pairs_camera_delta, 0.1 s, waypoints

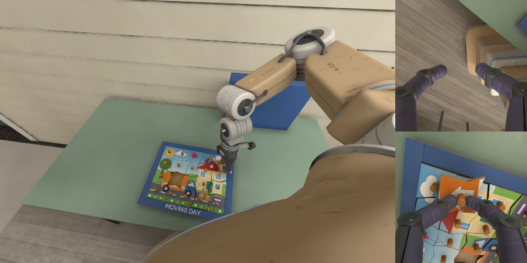R 104 130 605, 1 62 79, 7 78 -62, 7, tips 0 -12 146, 0 12 147. L -402 163 254, 0 62 78, 87 -38 30, 35, tips 0 26 146, 0 -26 146. Base. Head -31 52. Camera 627, 0 -62 -78

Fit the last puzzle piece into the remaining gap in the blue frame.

R: position x=-114 y=+15 z=-12 rotation rx=-0.1 ry=+5.2 rz=+7.5 grip=-7 thumb thumb_x=+0 thumb_y=+5 thumb_z=-2 index index_x=+0 index_y=-8 index_z=-3 | L: position x=+1 y=+0 z=+0 rotation rx=+0.0 ry=+0.0 rz=+0.0 grip=+1 thumb thumb_x=+0 thumb_y=+1 thumb_z=+0 index index_x=+0 index_y=+0 index_z=+0 | base forward=+0 left=+0 turn_left=+0.0 | head pan=+0.2 tilt=+0.0
